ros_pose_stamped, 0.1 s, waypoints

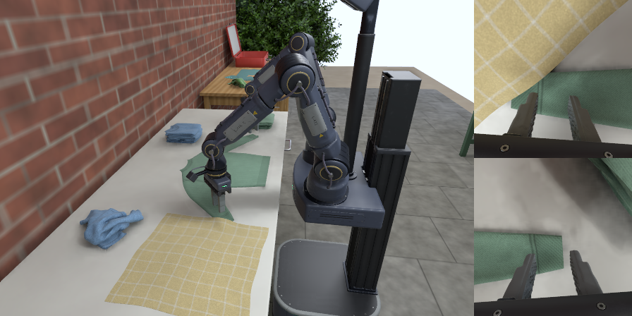R 397 -378 842, 0 0 -100, -64 -77 0, 40. L 425 309 840, 0 0 -100, 64 -77 0, 36. Base. Camera 196 1135 1457, 17 -87 -46, -98 -18 -3
right_pose: {position: {x: 0.3968, y: -0.3779, z: 0.8415}, orientation: {x: 0.940, y: -0.341, z: -0.002, w: 0.000}}
right_gripper: {position: 0.0398}
left_pose: {position: {x: 0.4247, y: 0.3092, z: 0.8403}, orientation: {x: 0.941, y: 0.340, z: -0.002, w: 0.001}}
left_gripper: {position: 0.0356}
base: {forward: 0.0000, left: 0.0000, turn_left: 0.000}

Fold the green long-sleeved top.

right_pose: {position: {x: 0.3966, y: -0.3770, z: 0.8398}, orientation: {x: 0.943, y: -0.334, z: -0.001, w: 0.000}}
left_pose: {position: {x: 0.4245, y: 0.3091, z: 0.8387}, orientation: {x: 0.943, y: 0.334, z: -0.002, w: 0.000}}
base: {forward: 0.0000, left: -0.0001, turn_left: -0.001}
